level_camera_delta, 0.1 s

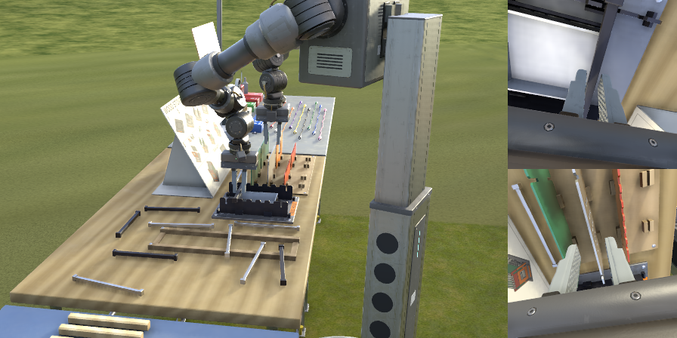R 70 558 2068, 0 100 0, 99 0 -16, 32. L -39 651 1823, 0 100 0, -99 0 15, 16. Base. Camera 708, 0 31 95, 100 -1 0

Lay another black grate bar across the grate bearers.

R500500500500500500500 L501491500500500500508
